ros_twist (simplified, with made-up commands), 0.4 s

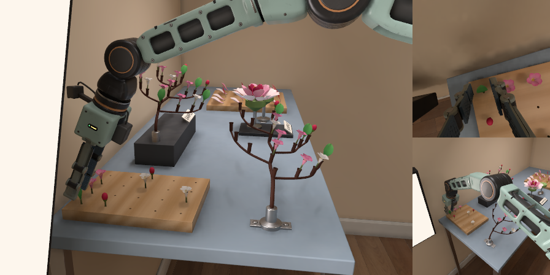R 829 -77 68, 43 -2 -90, -2 -100 1, 35. Base. Camera 472 582 401, 14 -94 -31, -99 -15 1

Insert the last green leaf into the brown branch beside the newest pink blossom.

twist: {linear: {x: 0.000, y: 0.000, z: -0.020}, angular: {x: 0.00, y: 0.00, z: 0.00}}
gripper: {position: 0.035}
cmd_vel: {linear: {x: 0.000, y: 0.000}, angular: {z: 0.000}}
